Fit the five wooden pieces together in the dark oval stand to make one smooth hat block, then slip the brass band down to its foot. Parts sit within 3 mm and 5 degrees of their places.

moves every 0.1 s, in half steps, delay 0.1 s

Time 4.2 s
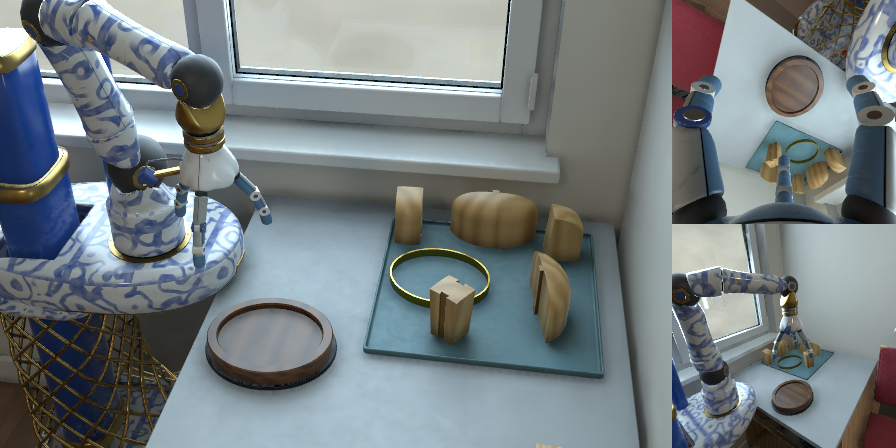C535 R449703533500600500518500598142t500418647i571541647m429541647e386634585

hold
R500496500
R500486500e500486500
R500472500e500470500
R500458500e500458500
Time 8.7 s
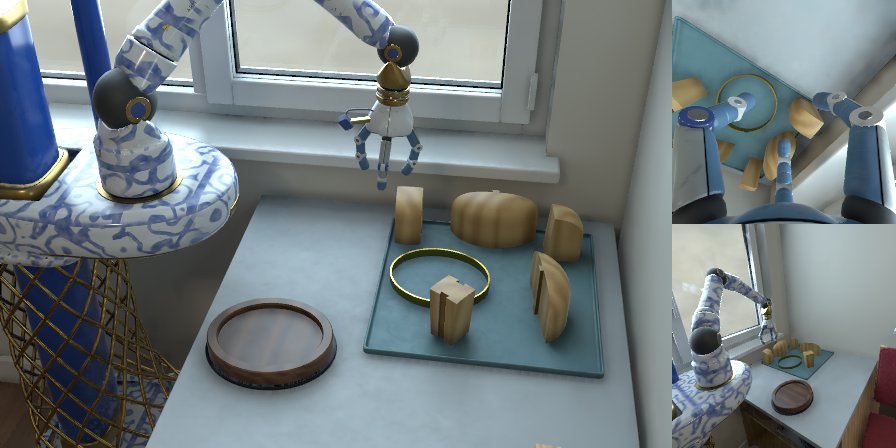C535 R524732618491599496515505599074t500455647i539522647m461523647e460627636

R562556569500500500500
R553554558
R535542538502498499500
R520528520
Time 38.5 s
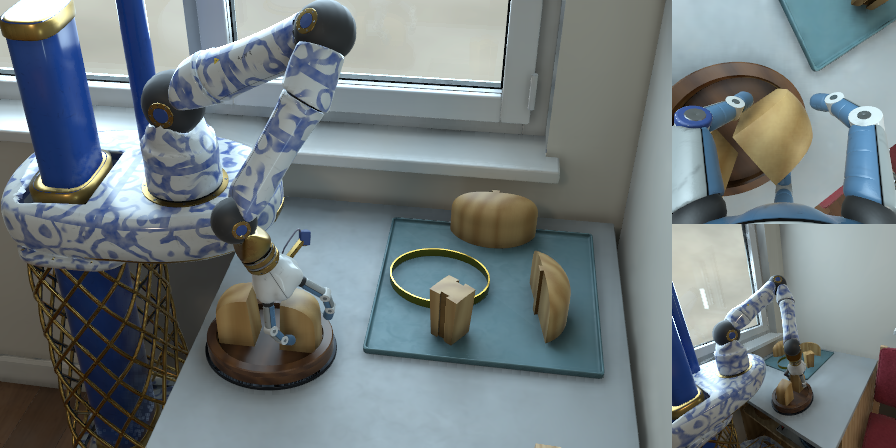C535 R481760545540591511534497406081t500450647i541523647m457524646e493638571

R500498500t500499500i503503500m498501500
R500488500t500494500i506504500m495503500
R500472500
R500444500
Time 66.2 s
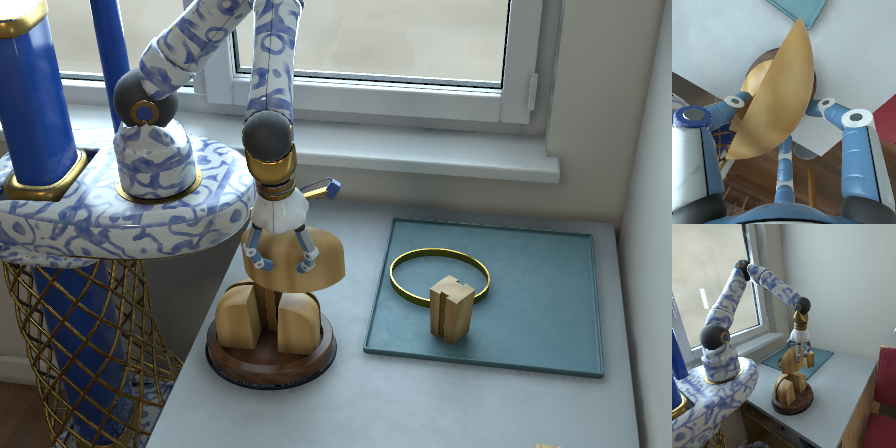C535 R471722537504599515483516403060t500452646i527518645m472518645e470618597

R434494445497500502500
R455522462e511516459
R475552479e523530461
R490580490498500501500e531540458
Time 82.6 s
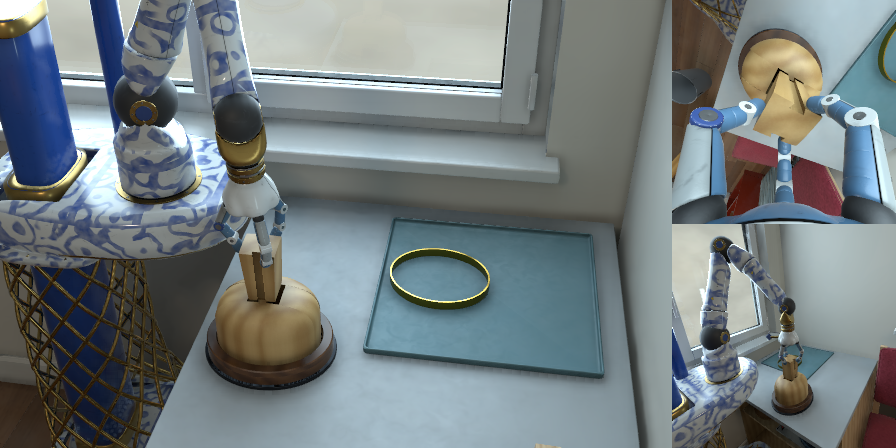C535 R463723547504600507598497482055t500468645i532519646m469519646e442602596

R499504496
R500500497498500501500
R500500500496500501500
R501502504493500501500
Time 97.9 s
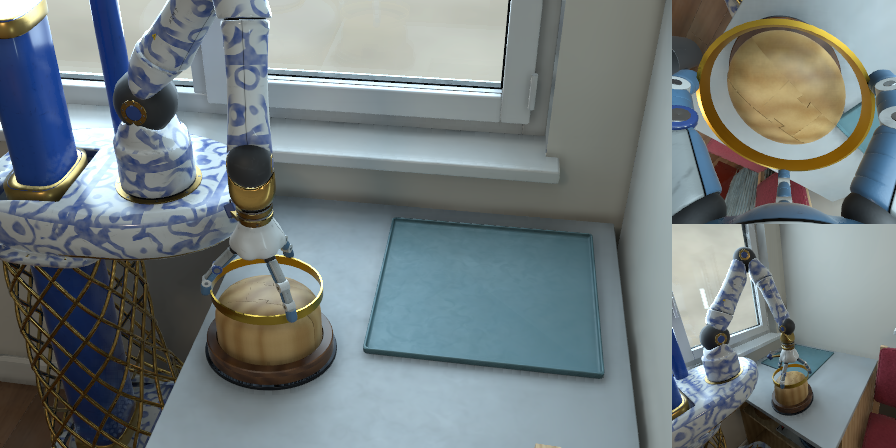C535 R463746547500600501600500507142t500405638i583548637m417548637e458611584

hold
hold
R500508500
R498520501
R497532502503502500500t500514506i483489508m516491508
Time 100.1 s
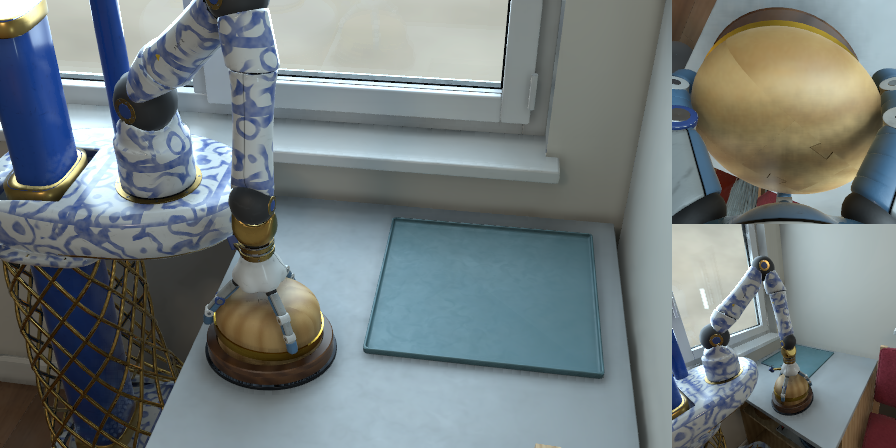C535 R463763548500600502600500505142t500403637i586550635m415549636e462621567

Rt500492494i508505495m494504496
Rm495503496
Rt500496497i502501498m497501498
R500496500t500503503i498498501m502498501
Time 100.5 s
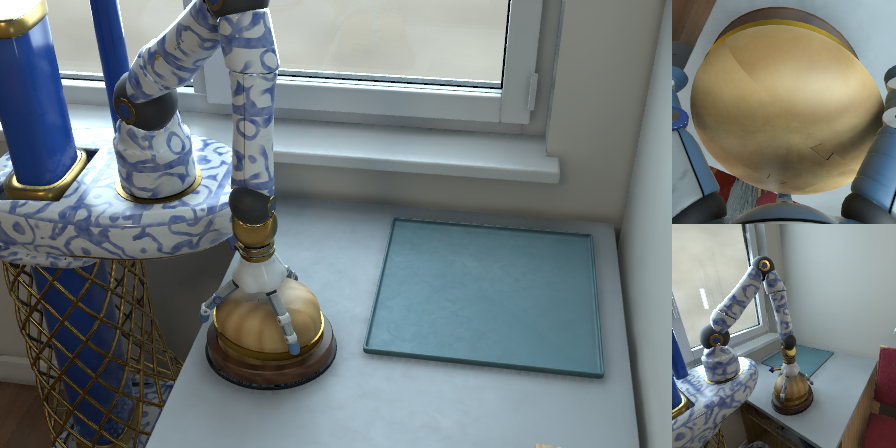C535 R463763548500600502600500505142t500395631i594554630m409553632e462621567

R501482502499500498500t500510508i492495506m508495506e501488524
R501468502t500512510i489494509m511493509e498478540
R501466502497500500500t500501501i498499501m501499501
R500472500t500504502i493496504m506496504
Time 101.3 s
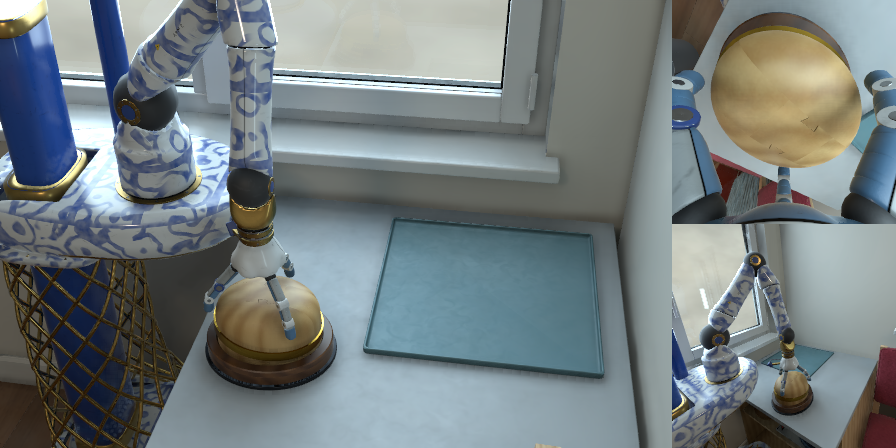C535 R463755548500600501600500505142t500408640i579546640m421545641e461616576

R500512500t500498499i503502498m496502498
R500518500t500498499i499499501m501500501
R500522500t500500501i496497502m503498502
R499520498t500498500i502501500m498502499
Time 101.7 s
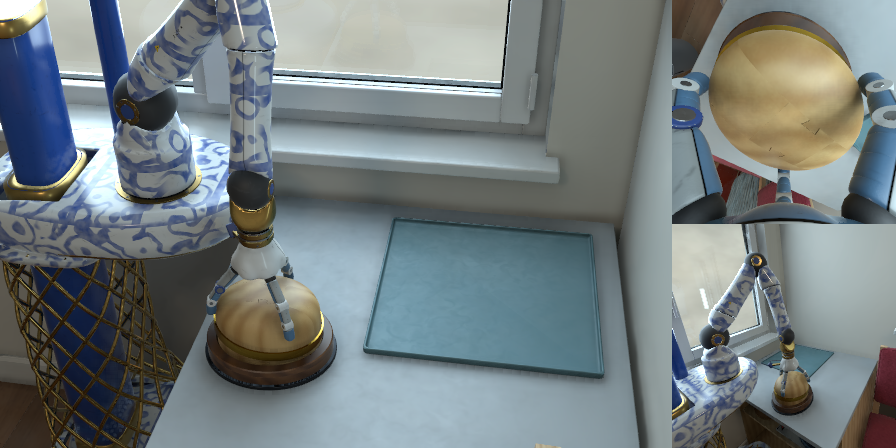C535 R463757548500600501600500506142t500409641i579545641m422545641e461618572

R499516498i502501500
R500512500t500498499i501501500m498502499
Rm499501499
Rt500501500i497499501
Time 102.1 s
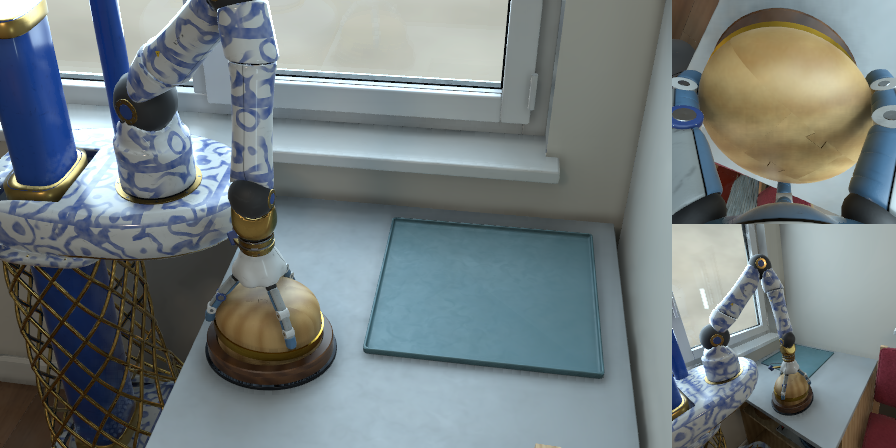C535 R463760548500600501600500505142t500406640i583548639m419547640e461619570

hold
R500492500504500492500t500500499i499499500m499501499
R497482500508500481500m499500499
R495476497512500473500
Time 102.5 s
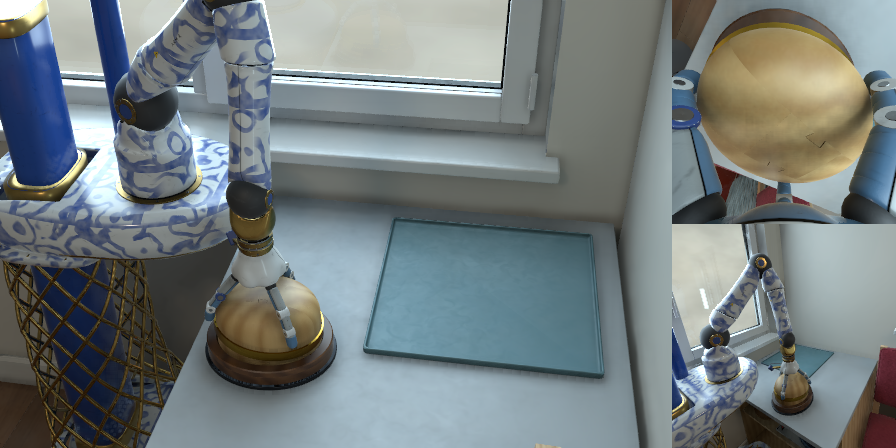C535 R463759548506600504600494506142t500405638i581547639m418547639e455617566

R495476497512500470500
R495478497512500470500
R493482495513500472500
R495488497511500476500t500500501
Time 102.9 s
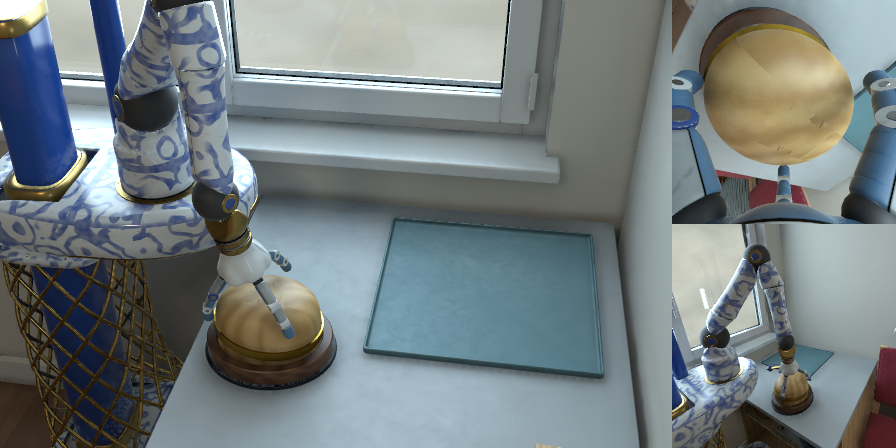C535 R462754548526596512596473504142t500405638i581547639m418547639e440614557

R495496497508500481500
R496506498504500489500
R499512498t500502501
R500516500
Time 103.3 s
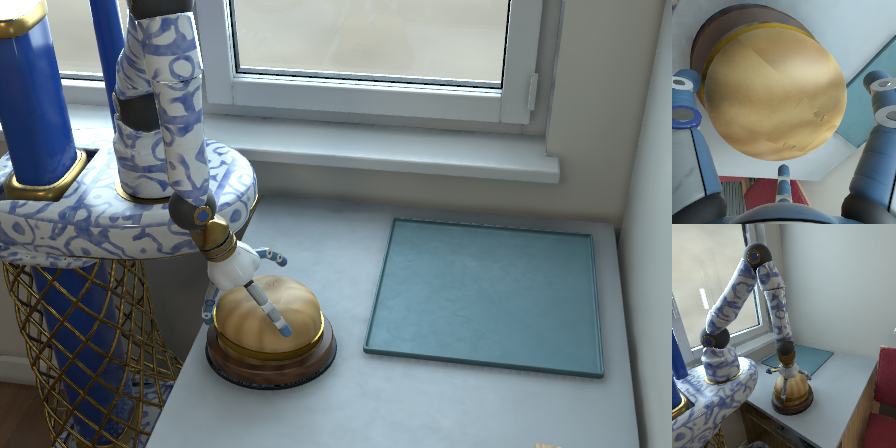C535 R462755548534593516594465503142t500404638i581547639m418547639e436616552

R502514499
R502512499
R501510502t500503502
R501506502
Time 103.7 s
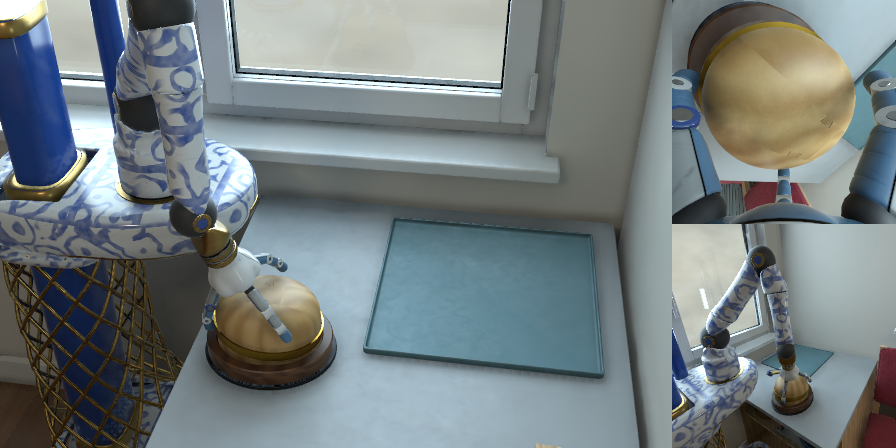C535 R462758548534593516594466503142t500404638i581547639m418547639e437619549

hold
Rt500504502
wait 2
R497496500t500504502
R492490499t500505502
R492472499
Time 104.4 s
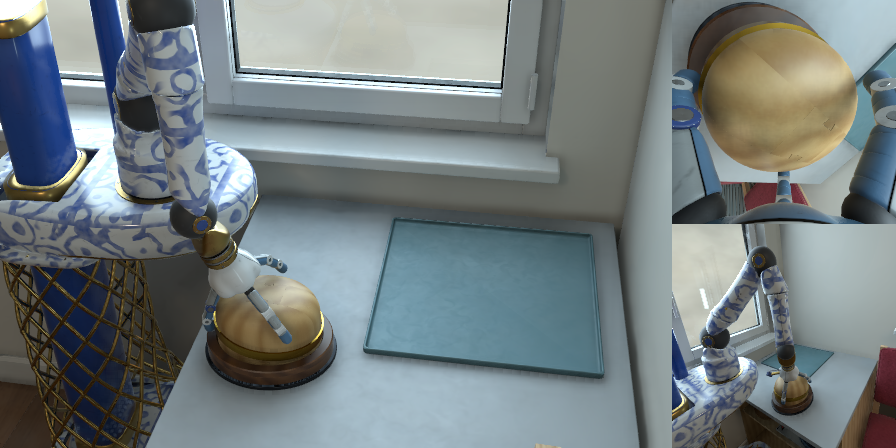C535 R461757548534593516594465503142t500406639i581547639m418547639e436618550

R496454498
R498452501
R498462501t500498499
R500478500t500497499
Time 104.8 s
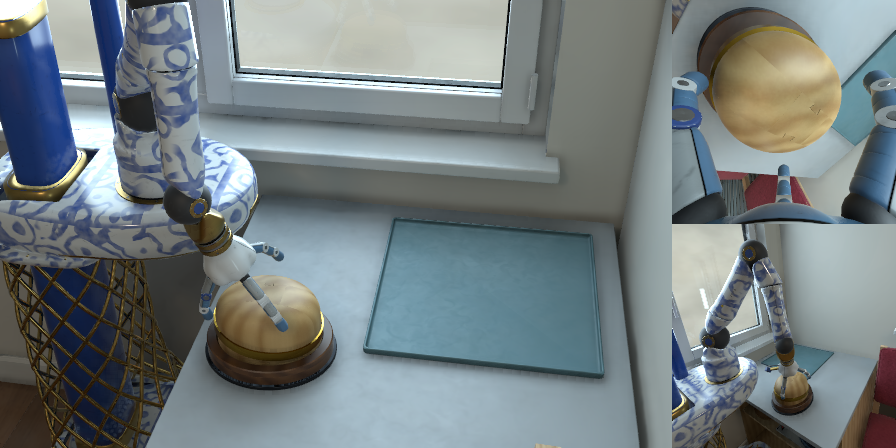C535 R460749547534593516594465503142t500409640i581547639m418547639e434611558

R502490499t500497499
hold
hold
hold
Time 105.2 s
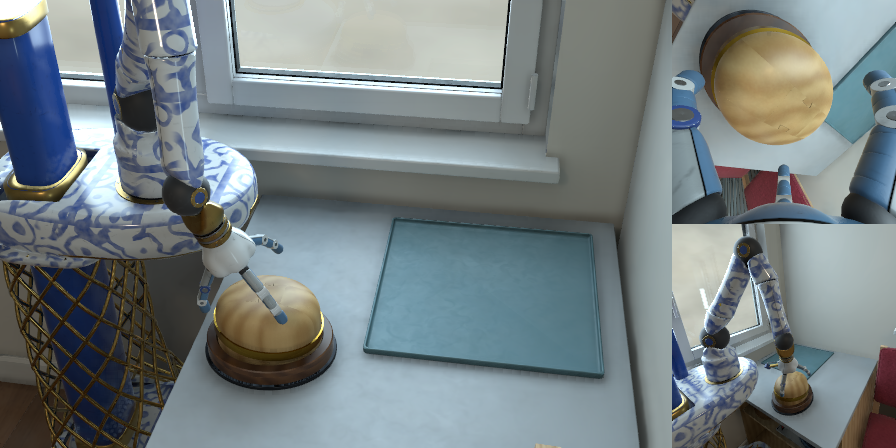C535 R460747547534593516594465503142t500406639i581547639m418547639e434610560

B494500500
B481500500
B465500500
B454500499
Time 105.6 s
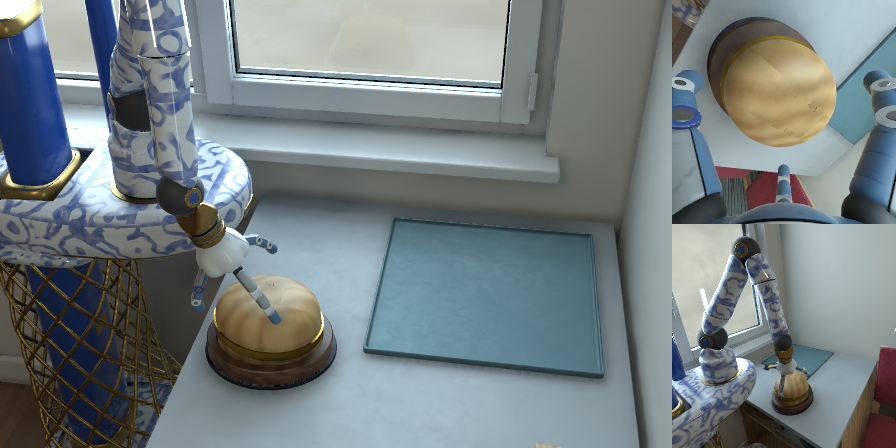C535 R453747549534593516594465503142t500406639i581547639m418547639e427610561

B449500499
R500500500 B451500500
B461500500
B476500500
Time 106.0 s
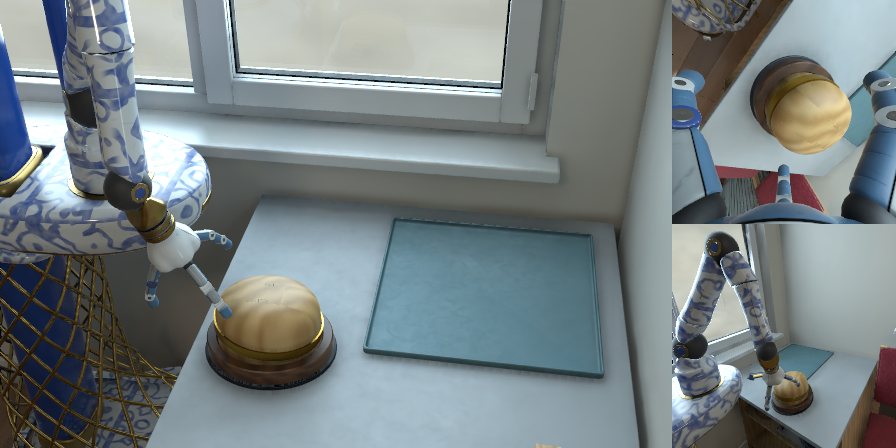C535 R433747552534593516594465503142t500406639i581547639m418547639e407610565

hold
hold
hold
hold
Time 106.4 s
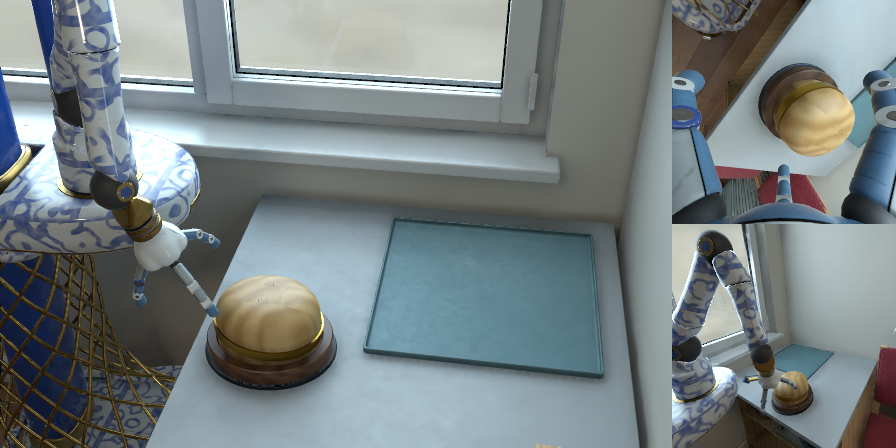C535 R431747553534593516594465503142t500406639i581547639m418547639e405610565

R513496497499506498500
R528494493499514498500
R539490492499520498500
R545488490498524497500
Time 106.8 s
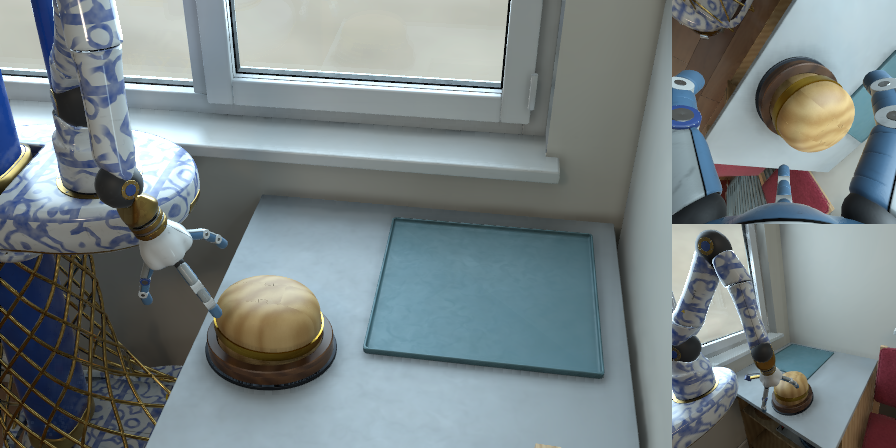C535 R436746552536593512593464495142t500406639i581547639m418547639e406610567

R553488489495528497500
R557490491495532497500
R556492494496534495500
R555494495495536494500
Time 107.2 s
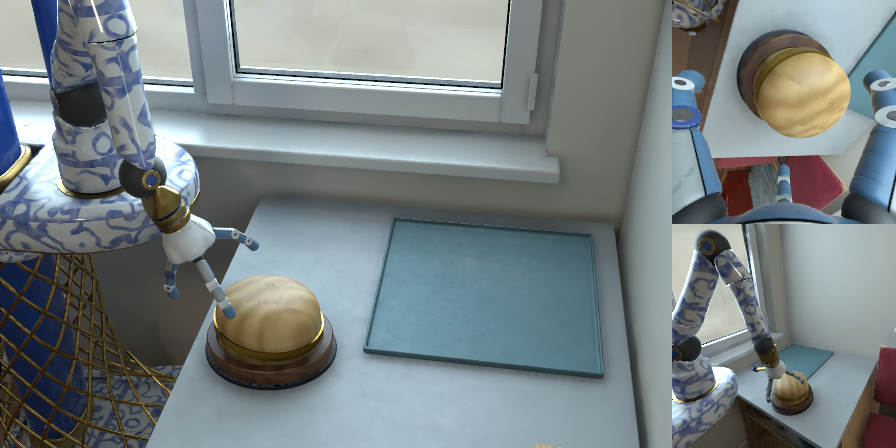C535 R448744549539592501589462475142t500406639i581547639m418547639e408609570

R547498498495534494500
R541502501495532497500
R534504501495530497500
R528506503496528495500
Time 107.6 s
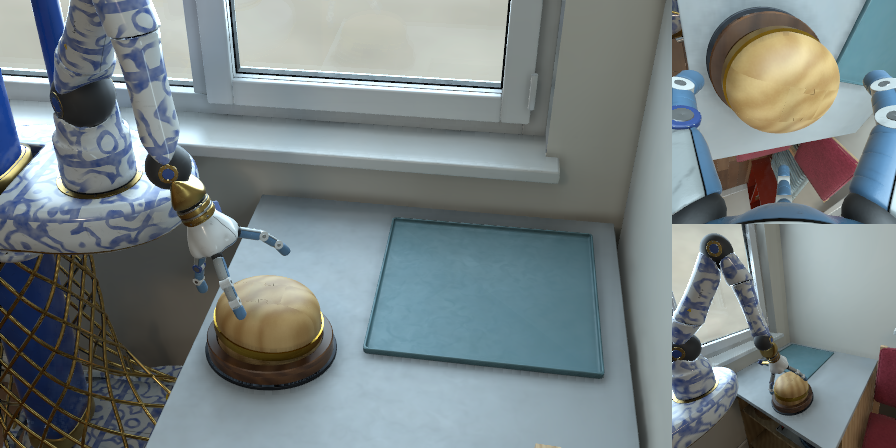C535 R457744549541591489580459456142t500406639i581547639m418547638e416609575

R520506502498524497500
R514504502496518498500e538506531
R508502501497510500500e527504527
R501500502
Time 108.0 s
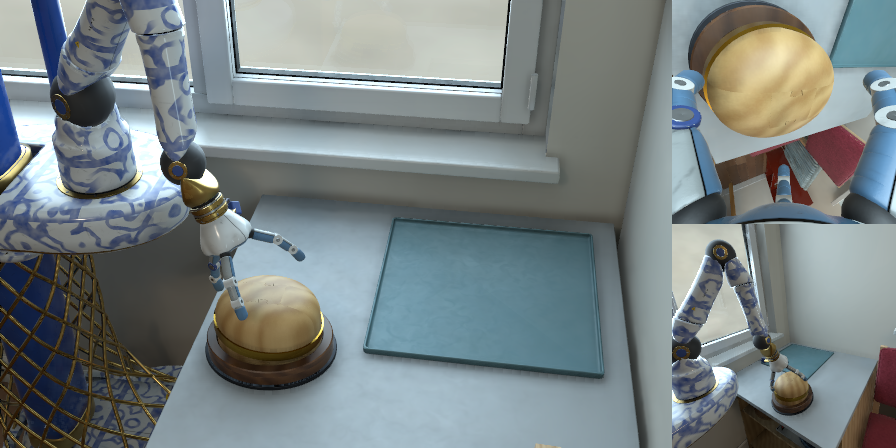C535 R460745550540590482573457447142t500406639i581547639m418547638e423611580

hold
hold
hold
R506504495e515506503
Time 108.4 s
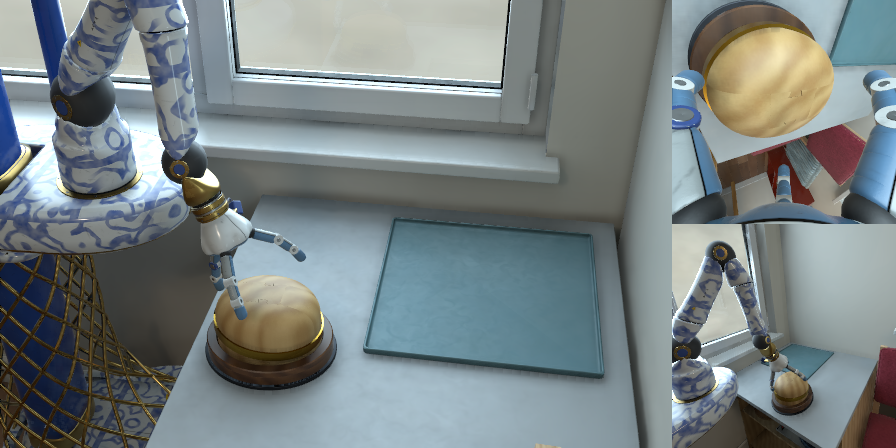C535 R460745550540590482573457447142t500406639i581547639m418547638e423611581

R509510493
R511512494
R505512496
R502512499499500498500e525514509
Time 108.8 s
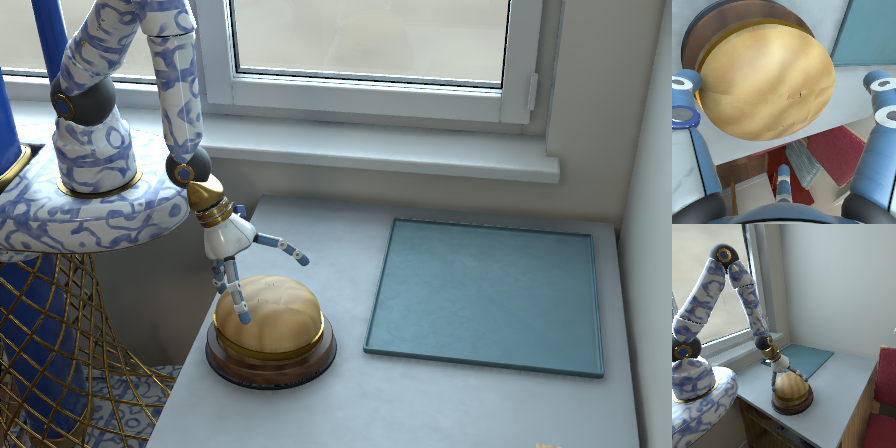C535 R461748548539590482573457447142t500404638i581547639m418547638e427613580

R502514499e527516512
R502514499e527516509
R500516497t500503502e527516505
R502518499t500504502
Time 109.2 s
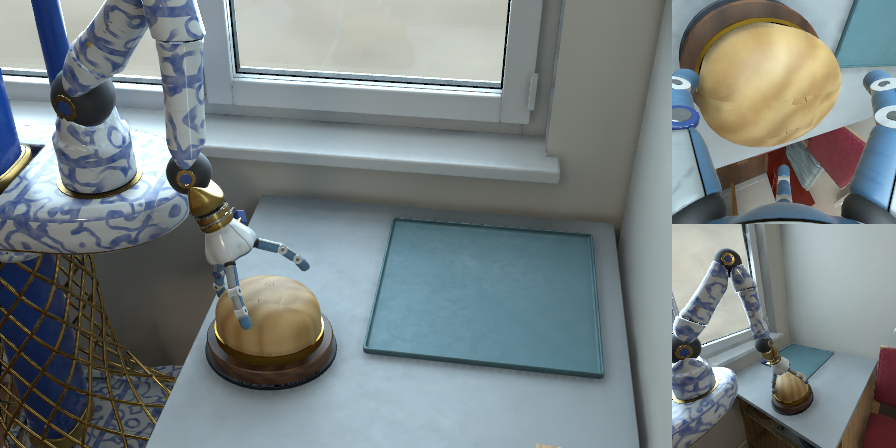C535 R461751548540590482573457447142t500403637i581547639m418547638e432616582

R502520499
R502518499t500505503
R502516499
R502514499t500506503e525518509
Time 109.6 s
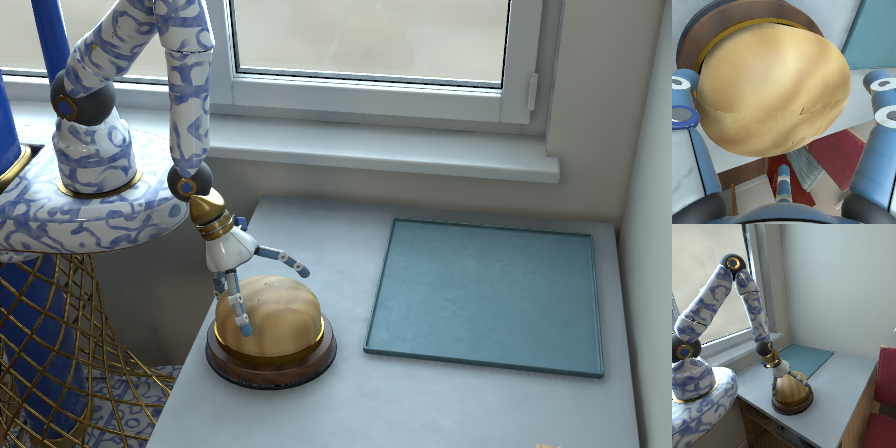C535 R461754549539590482573457447142t500404638i581547639m418547638e436619581

R503510498t500506503e524516511
R504506499
hold
Rt500507504
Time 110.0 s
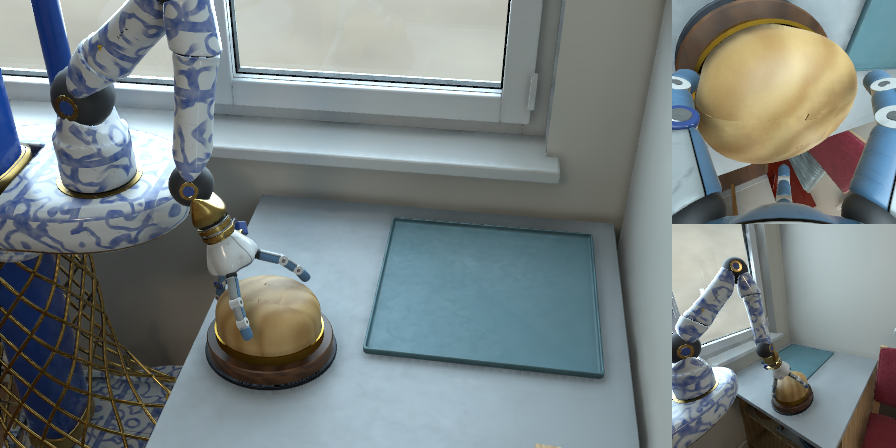C535 R461756548539590482573457447142t500404638i581547639m418547638e439621583

R502500499
R502498499t500503502i504502497m497502498
R498492501t500496496i509506493m492505494
R495482504t500492492i511506492m490506493
R495454504t500491491i508505494m492505494
R497430502500500500500t500493494
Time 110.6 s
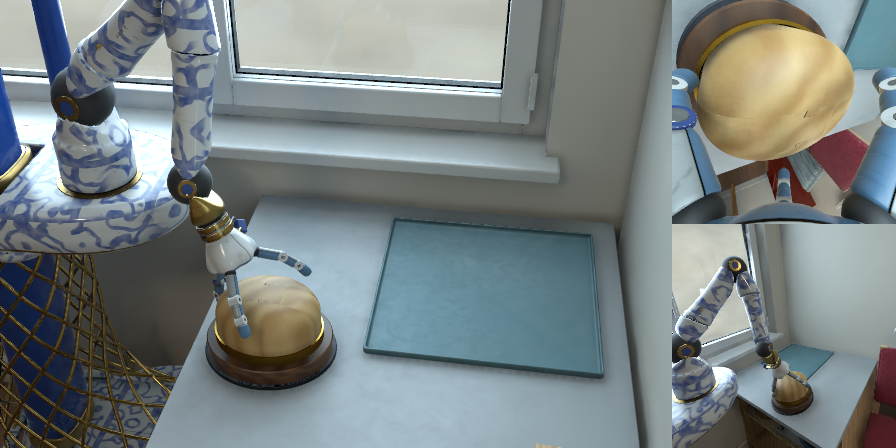C535 R461753549540590481573457447142t500399633i590552633m410552633e435617585

R495418504505504506500
R494422499509506511500t500499500
R490438490506506511500
R487458480501506507500e435478492
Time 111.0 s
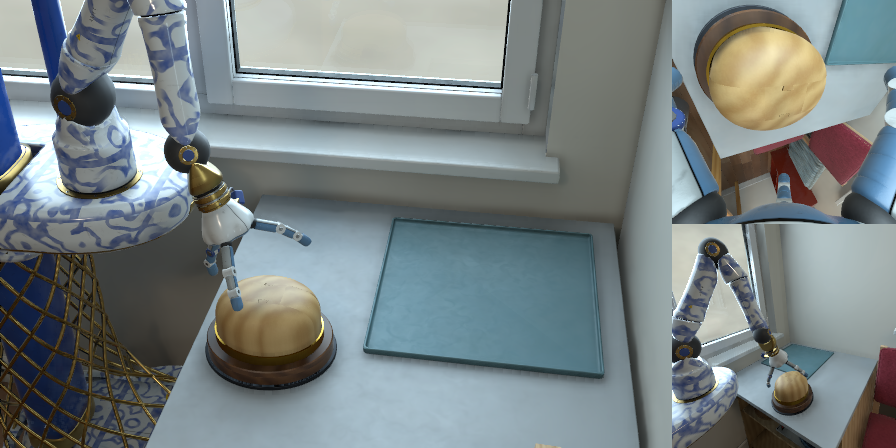C535 R460737549535592483573462443142t500394629i592553631m408553631e413604585

R488472481502504506500e481488518
R486478486503504508500e504492535
R469480476506506511500
R451482457508510514500
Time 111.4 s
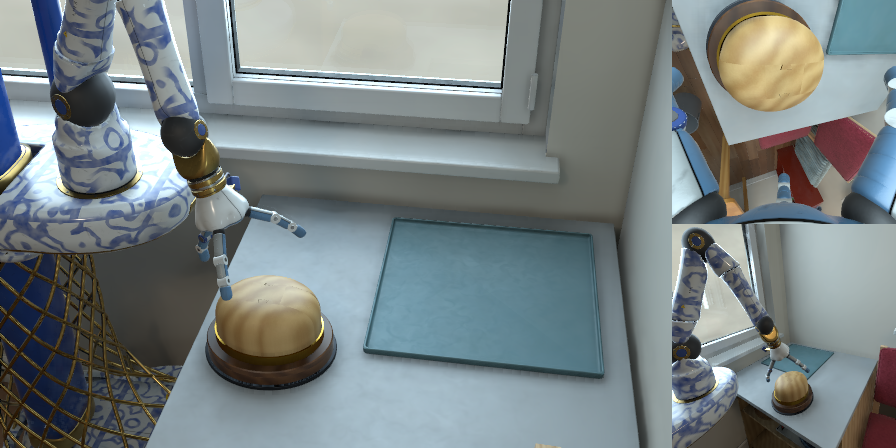C535 R456731546530594484573466441142t500394630i592553631m408553631e411602590

R433486441511512517500
R421488430512514521500
R412488424514516524500
R411490423516516523500
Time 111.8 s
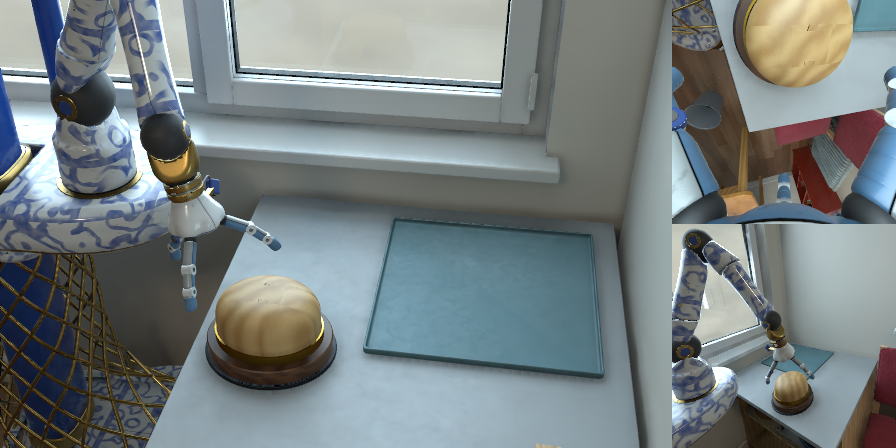C535 R439727531515598490570482431142t500394630i592553631m408553631e414604588

R416492426513514520500
R424492433511512517500
R442494449508510514500
R463496466506506508500
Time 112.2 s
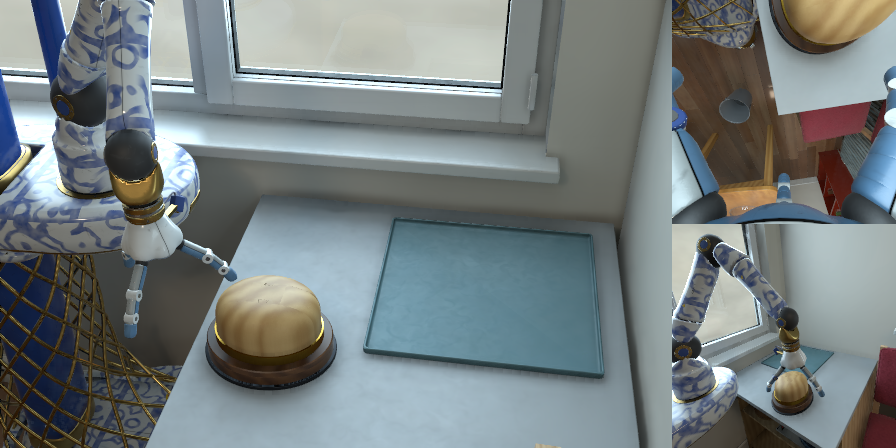C535 R425726518504600498565496424142t500394630i592553631m408553631e419609579

R481498482
hold
R500500500498500501500
hold
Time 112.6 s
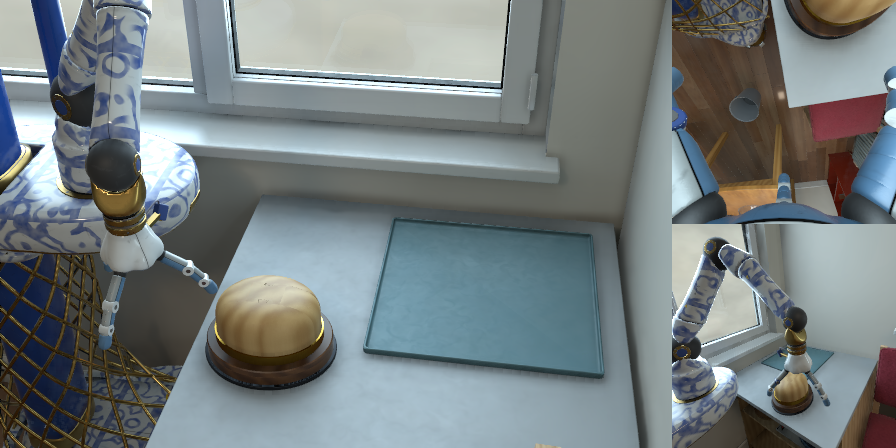C535 R421725515502600500564499423142t500394630i592553631m408553631e419610577

R500500500
hold
hold
hold
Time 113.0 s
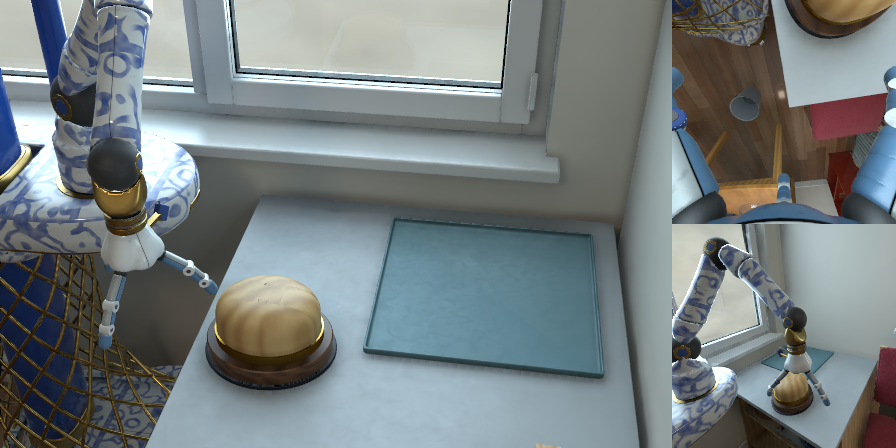C535 R421725515501600499564499423142t500394630i592553631m408553631e419610577

hold
hold
hold
hold
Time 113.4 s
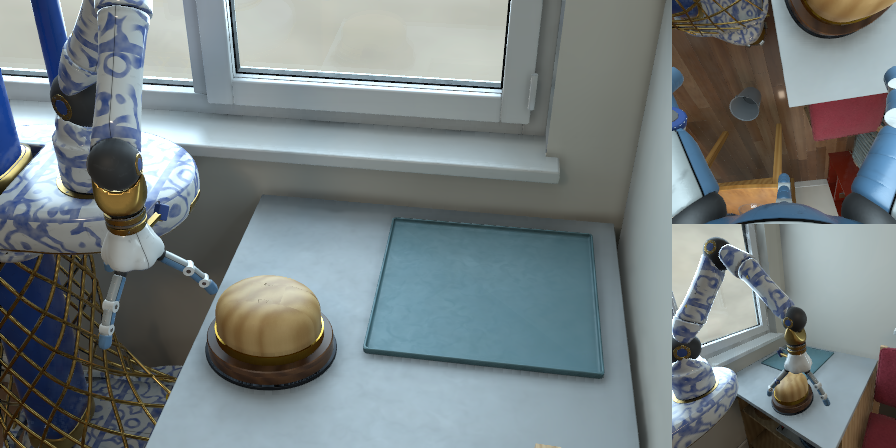C535 R421725515501600499564499423142t500394630i592553631m408553631e419610577

hold
hold
hold
hold
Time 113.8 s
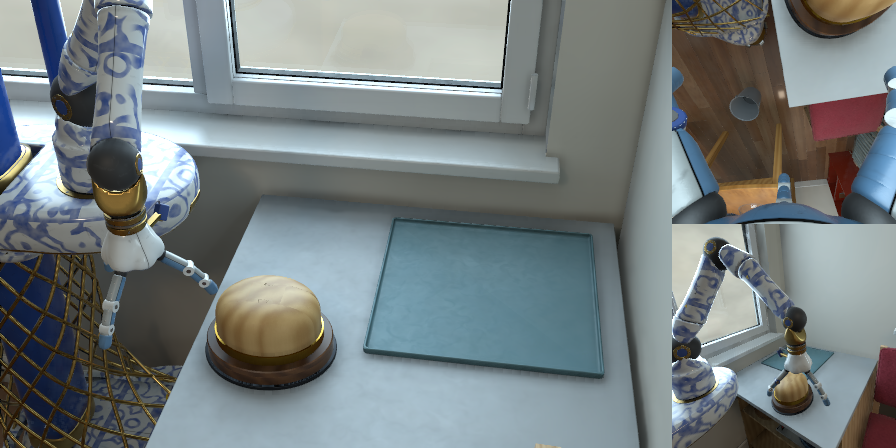C535 R421725515501600499564499423142t500394630i592553631m408553631e419610577

done
